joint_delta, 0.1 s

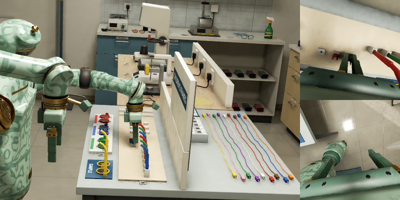R joints 34 139 -12 131 164 -91 45, 287 -379 227, 0 0 -100, 0 -100 0, 110. L joints 89 46 -80 97 117 -108 84, 536 239 30, 7 -5 -100, -1 -100 5, 12. Torso joints 289. Base. Camera 439 -1661 751, 7 96 -28, 100 -6 6

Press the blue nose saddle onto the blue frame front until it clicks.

L532532500525546470510488 B500500500
